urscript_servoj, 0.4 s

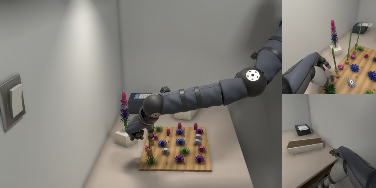R joints -33 18 -24 135 -29 -60 85, 336 -147 104, 34 37 -86, 78 -63 3, 96, tips 15 -12 123, 21 106 124, 4 106 125, -13 107 122, -28 104 102. L joints 33 44 -15 45 88 -65 -38, 579 460 93, -9 -41 -91, -98 21 0, 12, tips 15 -28 124, 15 -65 126, 6 -44 74, -10 -40 66, -22 -39 60. Torso joints 772. Camera 115 1601 652, 36 -88 -30, -93 -37 -5
servoj([-0.5788, 0.3104, -0.4213, 2.3626, -0.5140, -1.0522, 1.4801]) # right
rq_move(0) # right
set_thumb([0.015, -0.012, 0.123]) # right
set_index([0.021, 0.106, 0.124]) # right
set_middle([0.004, 0.106, 0.125]) # right
set_ring([-0.013, 0.107, 0.122]) # right
set_little([-0.028, 0.104, 0.102]) # right
servoj([0.5835, 0.7746, -0.2641, 0.7935, 1.5361, -1.1360, -0.6579]) # left
rq_move(223) # left
set_thumb([0.015, -0.028, 0.124]) # left
set_index([0.015, -0.065, 0.126]) # left
set_middle([0.006, -0.044, 0.074]) # left
set_ring([-0.010, -0.040, 0.066]) # left
set_little([-0.022, -0.039, 0.060]) # left
set_torso([0.772])

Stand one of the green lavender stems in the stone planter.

servoj([0.5214, 0.7722, -0.2597, 0.8873, 1.5265, -1.0996, -0.5990]) # left
rq_move(222) # left
set_thumb([0.015, -0.027, 0.125]) # left
set_index([0.016, -0.066, 0.125]) # left
set_middle([0.006, -0.043, 0.075]) # left
set_ring([-0.010, -0.040, 0.067]) # left
set_little([-0.021, -0.038, 0.059]) # left
